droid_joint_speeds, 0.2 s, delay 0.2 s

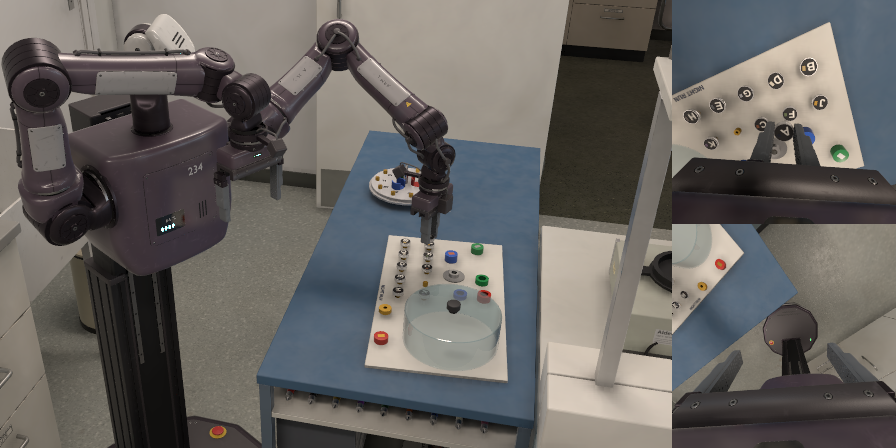R joints 166 10 -110 107 -52 69 -161, 305 38 1217, 0 0 -100, 0 -100 0, 110. L joints 2 123 -24 107 -59 25 115, 355 520 964, 1 -1 -100, -15 99 -1, 23. Torso joints 706. Base. Camera 1333 -785 1952, -60 61 -51, 71 71 1

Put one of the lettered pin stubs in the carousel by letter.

[0.00, 0.00, 0.00, -0.01, 0.00, 0.01, 0.00, 0.00, 0.22, 0.17, -0.71, -0.31, 0.28, 0.26, -0.66, 1.00, -0.002, 0.000, 0.000, 0.00]
